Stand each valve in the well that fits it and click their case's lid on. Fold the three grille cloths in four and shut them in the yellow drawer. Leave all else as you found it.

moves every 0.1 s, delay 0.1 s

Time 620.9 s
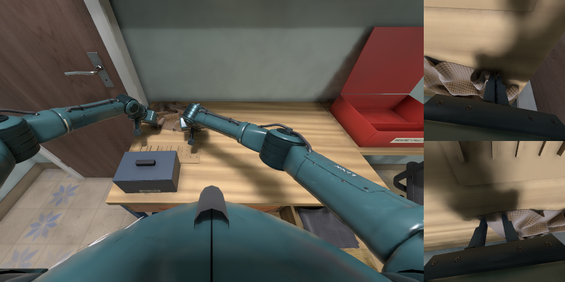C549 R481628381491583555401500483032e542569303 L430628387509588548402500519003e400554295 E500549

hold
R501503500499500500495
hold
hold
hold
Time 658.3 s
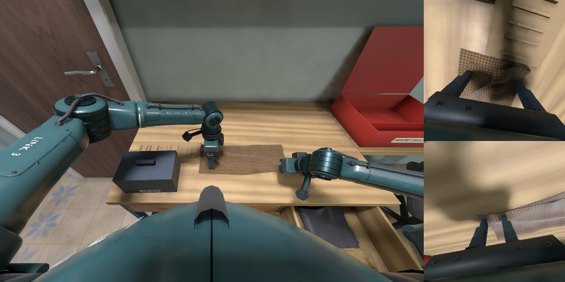C549 R574627325504587548400500507030e630556258 L501629338500600499499501600100e435552309 E500549

L500502498
L499502498499500500504
L499502497
L499502498499500500503
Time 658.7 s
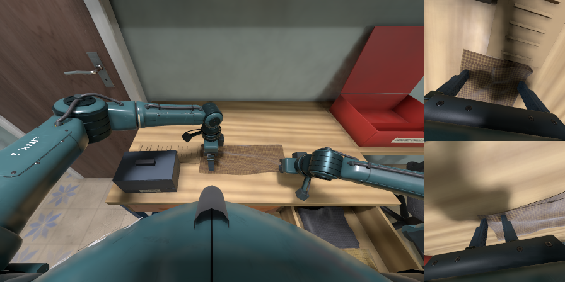C549 R574627325504587548400500507030e630556258 L501629337500600498499502600107e434552309 E500549

L500502497
hold
hold
hold
R500500500 L499500498
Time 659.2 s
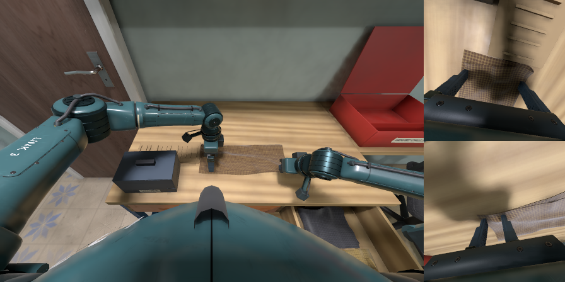C549 R574627325504587548400500507030e630556258 L501629337500600499499501600110e434552309 E500549

R500498500 L499498499500500500500
R499492500 L500491500e498491501
R498485500 L500483501
R496480500498499500500 L499476501501498500500
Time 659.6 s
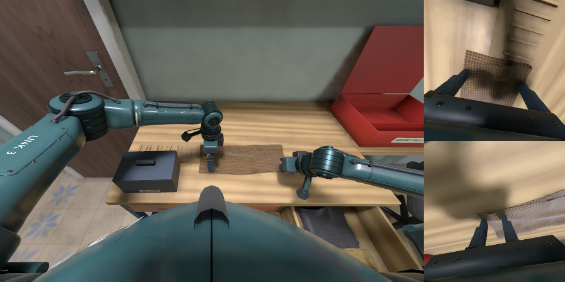C549 R573624325504588548400500507030e630555258 L500625336500600499499501600110e433549309 E500549

R493478501496498500506 L497472500501497500500
R487478503494497500500 L494468500501494500500
R482481505493496500508 L492468498501490500495
R478485505491496500500 L489469497502487500500
